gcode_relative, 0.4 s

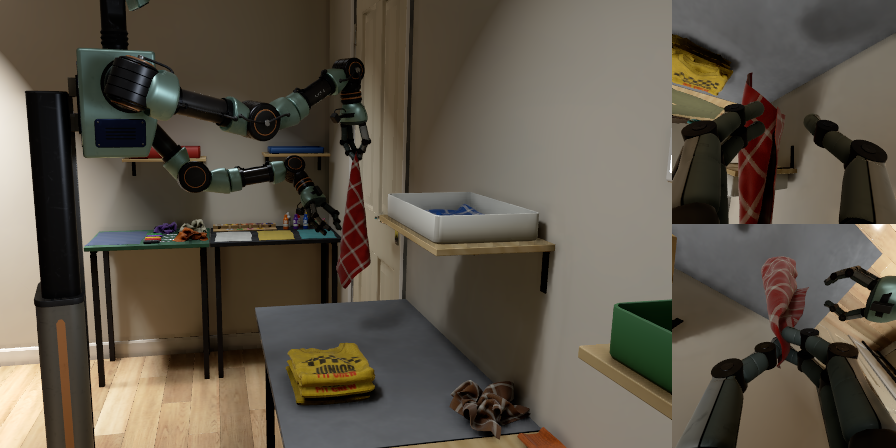R 692 -78 1303, 16 4 -99, -41 91 -2, 0, tips 0 -5 145, 12 6 146, -12 4 147. L 657 36 1073, 30 -63 -72, 90 44 0, 40, tips 0 29 145, 12 -28 147, -12 -27 147. Base. Camera -29 -1640 1413, 38 91 -18, 92 -39 1

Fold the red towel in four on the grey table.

T2 G91 G1 X0.0 Y0.0 Z0.0 A0.0 B0.0 C0.0 S40.1
